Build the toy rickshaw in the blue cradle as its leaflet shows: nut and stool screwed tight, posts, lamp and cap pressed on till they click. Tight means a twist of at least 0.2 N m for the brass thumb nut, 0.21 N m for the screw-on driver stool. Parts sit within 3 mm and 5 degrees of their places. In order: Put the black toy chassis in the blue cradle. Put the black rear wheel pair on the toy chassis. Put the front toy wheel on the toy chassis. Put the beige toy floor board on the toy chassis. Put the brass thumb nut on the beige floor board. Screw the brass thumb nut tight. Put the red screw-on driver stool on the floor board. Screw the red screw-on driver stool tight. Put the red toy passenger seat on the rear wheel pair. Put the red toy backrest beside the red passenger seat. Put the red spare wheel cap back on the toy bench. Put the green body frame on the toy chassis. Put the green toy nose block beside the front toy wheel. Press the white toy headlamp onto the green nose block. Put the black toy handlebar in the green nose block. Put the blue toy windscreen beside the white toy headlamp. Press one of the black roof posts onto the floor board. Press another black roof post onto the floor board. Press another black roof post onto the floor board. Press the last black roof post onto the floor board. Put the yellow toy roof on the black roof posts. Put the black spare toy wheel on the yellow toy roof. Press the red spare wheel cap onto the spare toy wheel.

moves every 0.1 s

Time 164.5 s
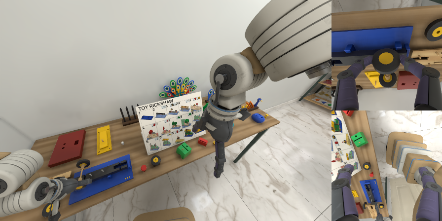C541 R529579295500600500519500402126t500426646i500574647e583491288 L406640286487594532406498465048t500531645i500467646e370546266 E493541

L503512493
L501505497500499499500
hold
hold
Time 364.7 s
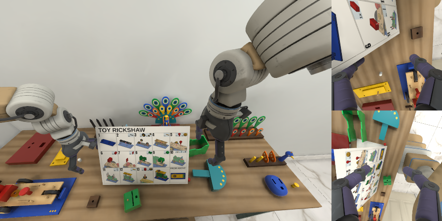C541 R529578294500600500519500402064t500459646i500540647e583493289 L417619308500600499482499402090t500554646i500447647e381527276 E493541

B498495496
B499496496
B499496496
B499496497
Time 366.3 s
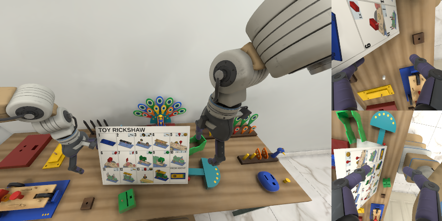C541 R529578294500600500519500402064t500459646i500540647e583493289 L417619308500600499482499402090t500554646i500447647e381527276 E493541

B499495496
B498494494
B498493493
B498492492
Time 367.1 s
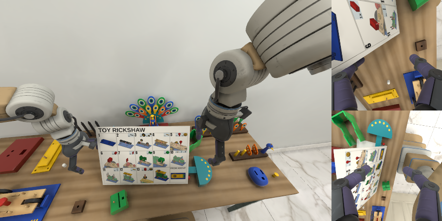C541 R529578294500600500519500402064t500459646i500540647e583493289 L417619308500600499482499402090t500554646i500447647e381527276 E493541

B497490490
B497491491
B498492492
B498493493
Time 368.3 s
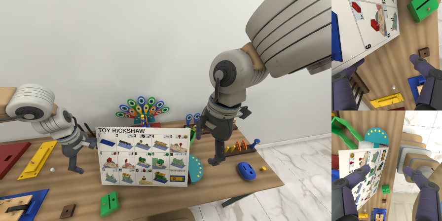C541 R529578294500600500519500402064t500459646i500540647e583493289 L417619307500600499483499402090t500554646i500447646e381527275 E493541

B498493493
B497492492
Li500500501 B497491492
B497490491
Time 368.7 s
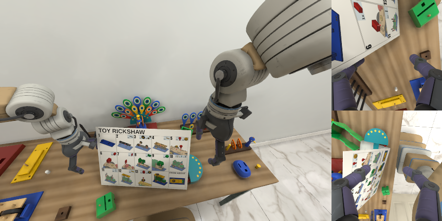C541 R529578294500600500519500402064t500459646i500540647e583493289 L417619308500600499483499402090t500554646i500447646e381527275 E493541

B497489490
B497489490
B497490490
B497491491
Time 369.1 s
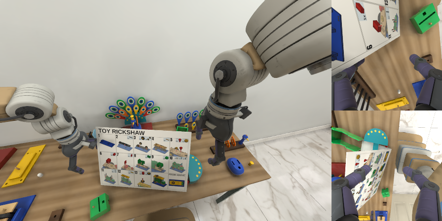C541 R529578294500600500519500402064t500459646i500540647e583493289 L417619308500600499483499402090t500554646i500447647e381527275 E493541

B498491492
B498492492
B498493493
Li500500499 B499495495
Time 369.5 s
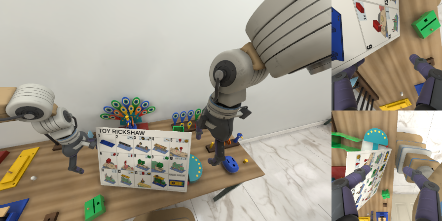C541 R529578294500600500519500402064t500459646i500540647e582493289 L417619308500600499483499402090t500554646i500447647e381527275 E493541

B499497497
hold
Li500499500 B500499499
B500498498
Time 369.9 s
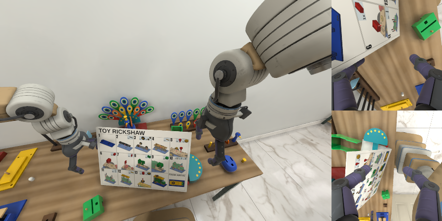C541 R529578294500600500519500402064t500459646i500540647e583493289 L417619308500600499482499402090t500554646i500447646e381527276 E493541

B499496497
B498495496
B498494494
B498493492
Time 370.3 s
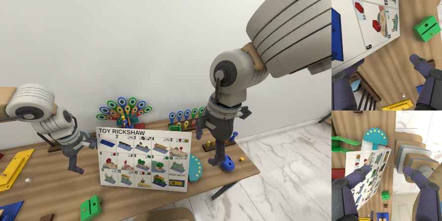C541 R529578294500600500519500402064t500459646i500540647e583493289 L417619308500600499483499402090t500554646i500447646e381527275 E493541

B498491491
B497490491
B497490490
B497490490
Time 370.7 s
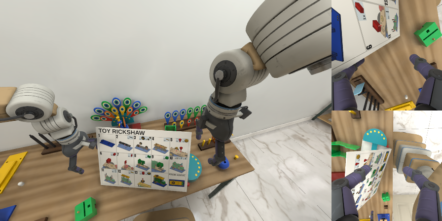C541 R529578294500600500519500402064t500459646i500540647e583493289 L417619307500600499483499402090t500554646i500447646e381527275 E493541

B497489490
B497489491
B497491491
B497492492
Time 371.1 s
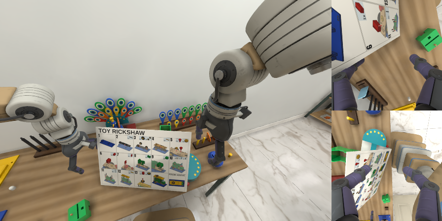C541 R529578294500600500519500402064t500459646i500540647e582493289 L417619308500600499483499402090t500554646i500447646e380527275 E493541

B498492493
B498493494
B499495495
hold
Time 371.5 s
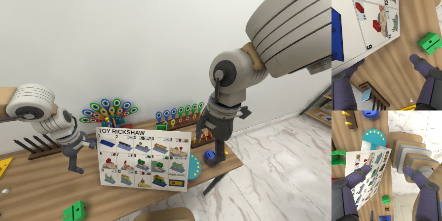C541 R529578294500600500519500402064t500459646i500540647e582493289 L417619308500600499483499402090t500554646i500447646e380527276 E493541

B500499498
B499499499
B499498498
B499496497
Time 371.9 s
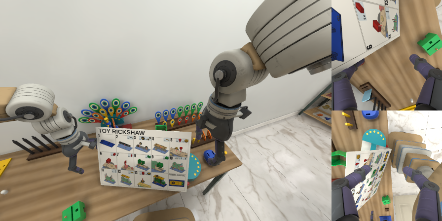C541 R529578294500600500519500402064t500459646i500540647e583493289 L417619308500600499483499402090t500554646i500447646e381527275 E493541

B499495495
B498493493
Li500500501 B497492492
B497491492
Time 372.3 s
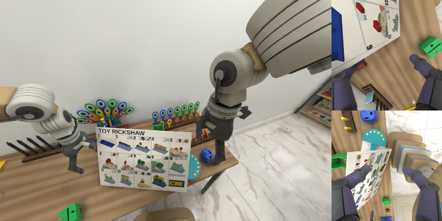C541 R529578294500600500519500402064t500459646i500540647e583493289 L417619307500600499483499402090t500554646i500447647e381527275 E493541

B497490491
Li500501500 B497490490
B497490490
B497490490
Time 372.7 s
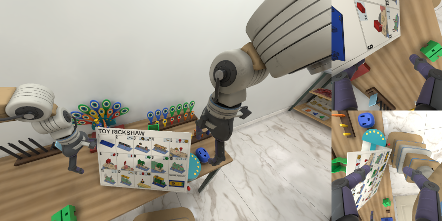C541 R529578294500600500519500402064t500459646i500540647e583493289 L417619308500600499483500402089t500554646i500448647e381527275 E493541

B497489490
Li500499499 B498490491
B498492492
B498493493
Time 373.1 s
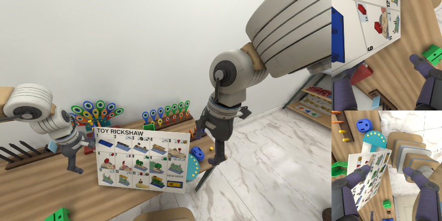C541 R529578294500600500519500402064t500459646i500540647e583493289 L416619308501600500484500401090t500554646i500447646e380527275 E493541

L506500499500502501500 B498494494
B499495495
hold
B499499499
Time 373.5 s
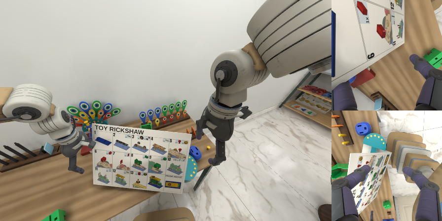C541 R529578295500600500519500402064t500459646i500540647e583493289 L417619308501600500485501401091t500554646i500446646e380527275 E493541

Li500501500 B499499499
B499498498
B499496497
Li500501501 B499495495
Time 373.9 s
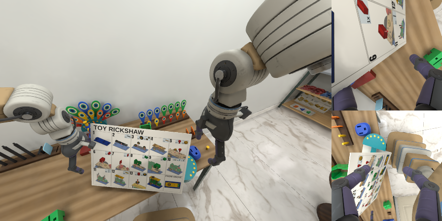C541 R529578294500600500519500402064t500459646i500540647e584493289 L417619308501600500484500401090t500554646i500447646e381527275 E493541

B498493494
Li500501501 B498492493
B498491492
B497491490
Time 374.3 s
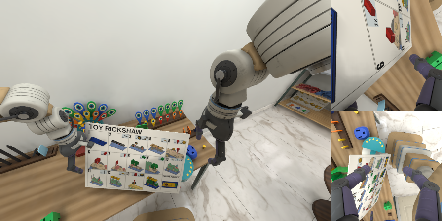C541 R529578294500600500519500402064t500459646i500540647e584493290 L416618308503600501485501401090t500554646i500447647e379527274 E493541

B497490489
L506499499499501502500 B500508509
B499518519
B499514514
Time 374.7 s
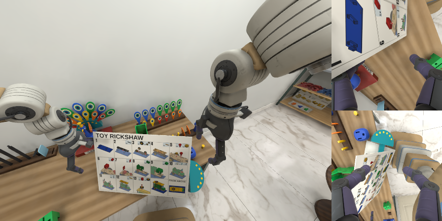C542 R528578295499600499519499402064t500459646i500540647e580493289 L415618308504600501485501401089t500554646i500448647e374527272 E493541

L492501497i500499499
hold
hold
hold
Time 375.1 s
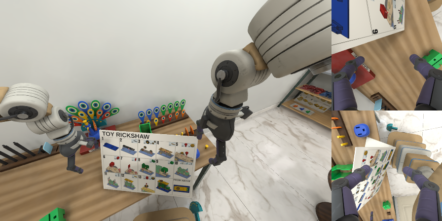C541 R529578295500600500519500402064t500459646i500540647e583493289 L416618308502600501485501401090t500554646i500447646e378527274 E493541

hold
hold
hold
hold
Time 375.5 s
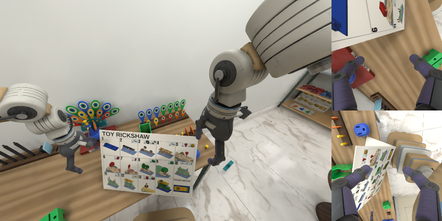C541 R529578294500600500519500402064t500459646i500540647e583493289 L416618308503600501485501401090t500554646i500447646e379527273 E493541

hold
hold
hold
hold
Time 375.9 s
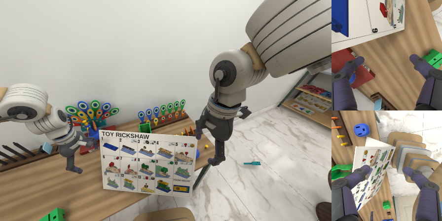C541 R529578294500600500519500402064t500459646i500540647e583493289 L416618308503600501485501401090t500554646i500447646e378527273 E493541

hold
hold
hold
hold
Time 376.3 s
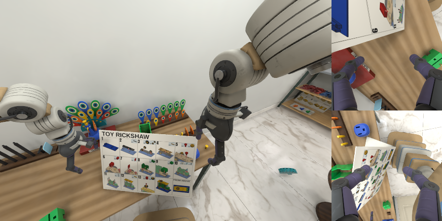C541 R529578294500600500519500402064t500459646i500540647e583493289 L416618308503600501485501401090t500554646i500447646e378527273 E493541

hold
hold
hold
hold
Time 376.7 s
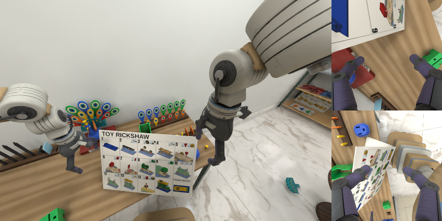C541 R529578294500600500519500402064t500459646i500540647e583493289 L416618308503600501485501401090t500554646i500447646e378527273 E493541

hold
hold
hold
hold
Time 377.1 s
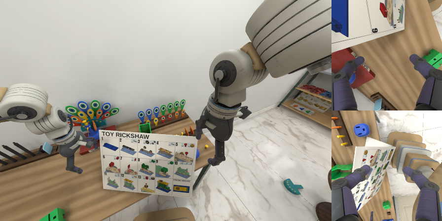C541 R529578294500600500519500402064t500459646i500540647e583493289 L416618308503600501485501401090t500554646i500447646e378527273 E493541

hold
hold
E495501
E477505
E448510
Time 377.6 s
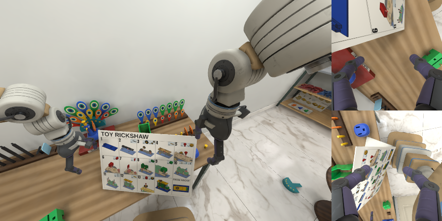C542 R527578295500600500521500402064t500459646i500540647e581493291 L414618306503600501487501401090t500554646i500447646e377527271 E492541

E413517
E381524
E359528
E348531
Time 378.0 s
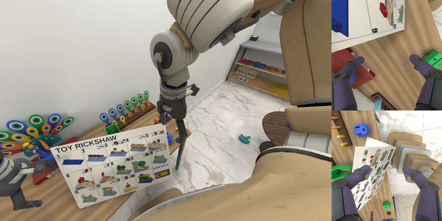C546 R498576302500600500559500419064t500459646i500540647e549491320 L390617266502600502528501404090t500554646i500447646e371525219 E468546

E349530
E363528
E388522
E423515
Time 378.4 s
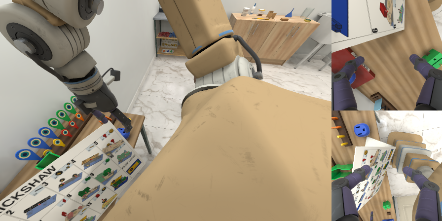C553 R458574291500600500594500466064t500459646i500540647e490489335 L388614201501600503577501436090t500554646i500447646e398523151 E434553

hold
hold
hold
hold
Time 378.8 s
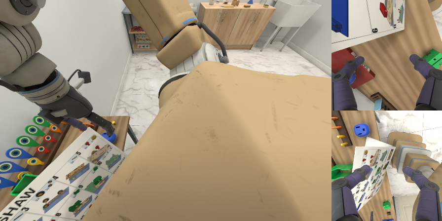C555 R449573285500600500598500480064t500459646i500540647e474488333 L394614186500600503585501448090t500554646i500447646e411523138 E426554

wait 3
E507499
E528495
E559489
E594481
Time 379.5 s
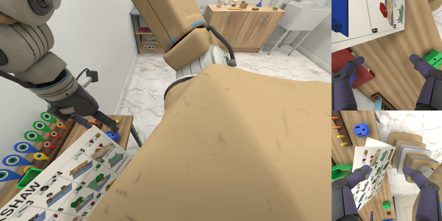C554 R454573289500600500596500472064t500459646i500540647e483489334 L390614194501600503581501441090t500554646i500447646e403523145 E430553

E625475
E645471
E653469
E649470
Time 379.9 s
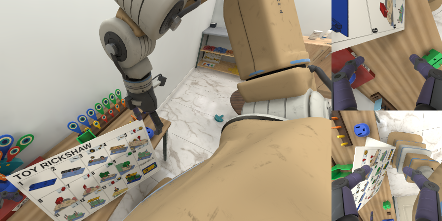C548 R490575302500600500567500426064t500459646i500540647e539491325 L387616255502600502538501407090t500554646i500447646e372525206 E462547

E633473
E605479
E568487
hold
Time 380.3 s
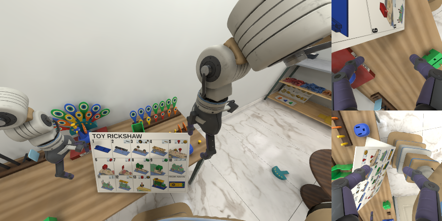C542 R525577296500600500524500403064t500459646i500540647e579493294 L412618304503600501490501401090t500554646i500447646e376527267 E490541

hold
hold
hold
hold
hold
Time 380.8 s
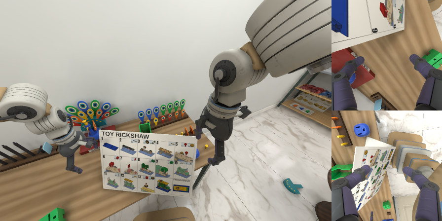C542 R529578294500600500519500402064t500459646i500540647e582493289 L416618308503600501485501401090t500554646i500447646e378527273 E493541

R509502501500502500500t500499500i500501500
R519506503500503500500t500496500i500504500
R534512507500506500500
R546516510500508500500t500495500i500505500
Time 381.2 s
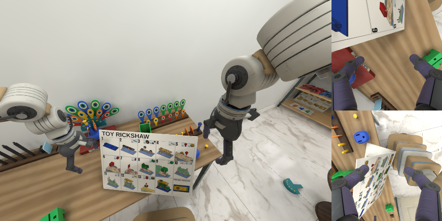C542 R538581297500600500513500401071t500456646i500543647e589496290 L416618308503600501485501401090t500554646i500447646e378527273 E493541

R554519513500510500500t500495500i500505500e545520494
R558520513501511500500t500495500i500506500e545516486
R558520513501511500500t500494500i500506500e544517482
R557520513501511499500t500495500i500505500e541522483
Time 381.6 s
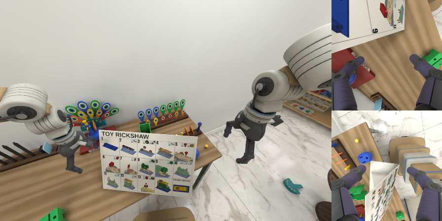C542 R561590302499600499498499400084t500449646i500550647e608503284 L415618308503600501485501401090t500554646i500447646e378527273 E493541

R557521514500511499500t500494500i500506500e537527484
R558521514500511499500e535528483
R557520514501510499500t500494500i500507500e530527482
R558521514501511499500t500496500i500504500
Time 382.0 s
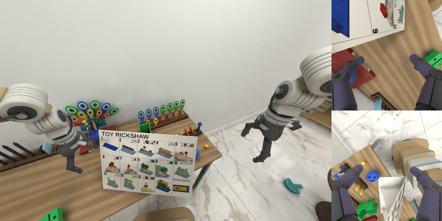C542 R584599308499600499483499401097t500443646i500556647e623515276 L415618308503600501485501401090t500554646i500447646e378527273 E493541

R558521514501511498500t500493500i500507500
R558520514501511498500t500496500i500504500
R558520515501511498500t500493500i500508500
R558520514501511499500t500497500i500504500
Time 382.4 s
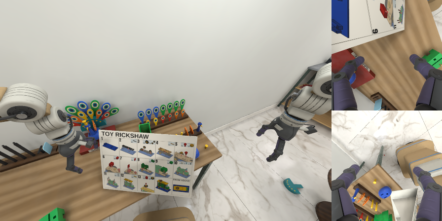C542 R608608313499600499468498405111t500436646i500563647e631526269 L415618308503600501485501401090t500554646i500447646e378527273 E493541

R558520515501511499500t500493500i500508500e505511495
R558519515502511498500t500496500i500504500
R557518515502510498500t500493500i500507500
R551516513501509498500t500496500i500504500e497510510
